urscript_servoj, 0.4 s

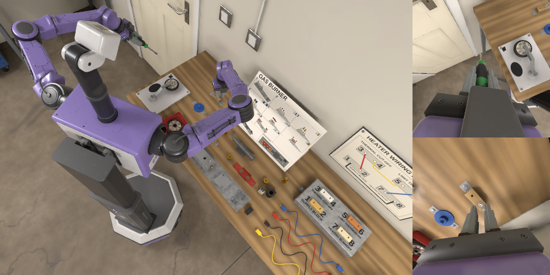R joints 98 38 58 78 81 78 -21, 582 -248 54, 0 0 -100, 56 -83 0, 18. L joints 120 58 53 98 102 51 131, 602 239 211, 40 -42 -82, -85 -50 -16, 25. Torso joints 819. Base. Camera -275 -451 1250, 44 13 -89, 40 -92 7
servoj([1.7128, 0.6562, 1.0191, 1.3535, 1.4160, 1.3565, -0.3657]) # right
rq_move(207) # right
servoj([2.0942, 1.0198, 0.9287, 1.7060, 1.7800, 0.8914, 2.2912]) # left
rq_move(187) # left
set_torso([0.819])
set_base([0.000, 0.000, 0.0000])

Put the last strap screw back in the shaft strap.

servoj([1.6877, 0.6447, 1.0164, 1.3371, 1.4190, 1.3299, -0.4596]) # right
servoj([2.0951, 1.0210, 0.9287, 1.7073, 1.7795, 0.8912, 2.2913]) # left
rq_move(231) # left
set_base([0.000, 0.000, -0.0001])
